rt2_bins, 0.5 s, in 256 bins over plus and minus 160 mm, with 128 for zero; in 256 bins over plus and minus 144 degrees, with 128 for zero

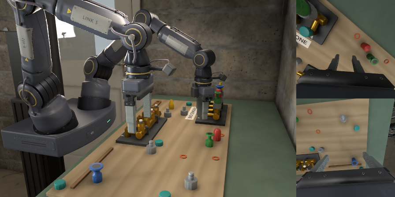R 468 -287 196, 0 0 -100, 1 -100 0, 110. L 586 91 94, 0 0 -100, 53 -85 0, 41. Base. Camera 715 -909 447, -32 91 -27, 94 33 -3

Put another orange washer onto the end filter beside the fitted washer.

0 128 128 128 128 128 128 0 181 129 111 128 128 136 160 128 128 128
